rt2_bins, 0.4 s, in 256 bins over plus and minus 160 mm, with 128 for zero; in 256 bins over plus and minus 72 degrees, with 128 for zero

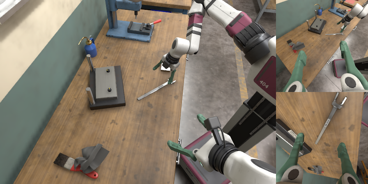R 277 -439 139, 23 -16 -96, -19 96 -21, 100. L 526 -42 414, -7 -81 -59, -97 -9 23, 100. Camera 762 72 900, -32 -51 -80, -84 54 0

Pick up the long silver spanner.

0 119 124 128 125 132 123 0 128 128 128 128 128 128 0
